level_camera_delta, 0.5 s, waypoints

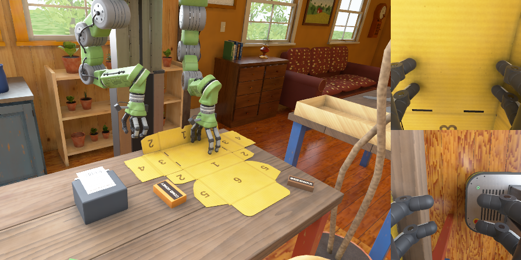R -227 501 1004, -7 98 -17, -61 9 78, 47, tips 18 -32 130, 18 32 131, -18 32 131, -18 -32 130. L 74 521 1003, 0 100 -1, -60 1 80, 100, tips 18 58 147, 18 -58 147, -18 -58 147, -18 58 146. Base. Camera 538, 3 41 91, 100 -7 0

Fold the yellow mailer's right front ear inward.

R546503445502499488499t500500500i500500500m500500500r500500500 L499519502501500501499t500499500i500500500m500499500r500499501 B500500500
